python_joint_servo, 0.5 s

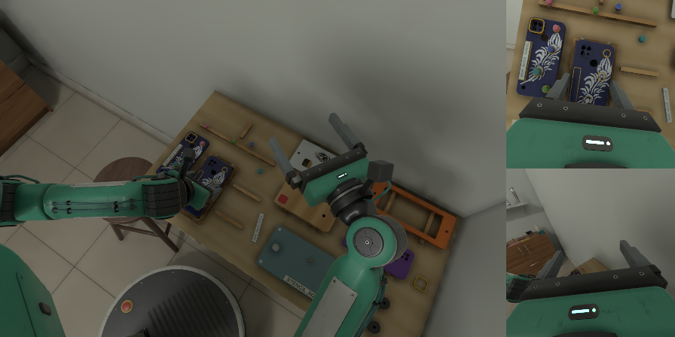R joints 27 0 -24 98 77 -62 132, 585 117 347, 14 99 -7, 99 -15 -3, 110. L joints -14 25 -25 124 -13 -85 -123, 407 263 38, 47 26 -84, 42 -91 -5, 78. Torso joints 772. Base. Camera 365 -61 804, 21 34 -91, 84 -55 -1
right.servo_j([0.465, -0.005, -0.419, 1.713, 1.342, -1.086, 2.301])
right.gripper.move(0.110)
left.servo_j([-0.238, 0.437, -0.443, 2.161, -0.230, -1.477, -2.141])
left.gripper.move(0.078)
torso.move(0.772)
base.move(0.000, 0.000, 0.000)

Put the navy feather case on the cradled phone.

right.servo_j([0.464, -0.005, -0.419, 1.713, 1.342, -1.086, 2.300])
left.servo_j([-0.257, 0.443, -0.406, 2.161, -0.176, -1.433, -2.144])
left.gripper.move(0.075)
